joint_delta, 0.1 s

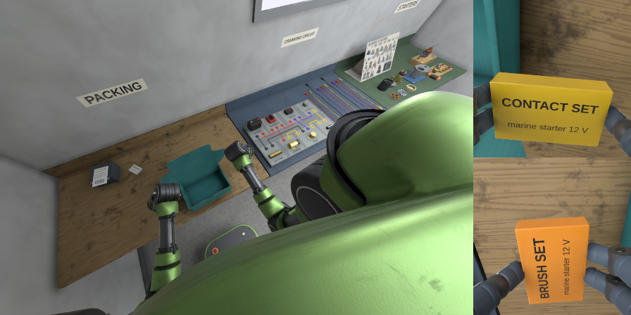R joints -4 -8 113 -40 -93 -91, 457 -265 130, 21 1 -98, -6 100 0, 47, tips 0 -30 145, 12 35 146, -12 33 146. L joints -21 -11 115 -41 -103 -67, 437 171 129, 33 -5 -94, -9 99 -8, 84, tips 0 49 145, 12 -53 147, -12 -52 147. Torso joints 781. Base. Camera 90 -31 919, 44 -24 -87, -48 -88 0

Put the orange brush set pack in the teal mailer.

R484484516496484515486t500510498i500494500m500488498 L400528468497478584485t500488500i500510501m500511500 B500500500
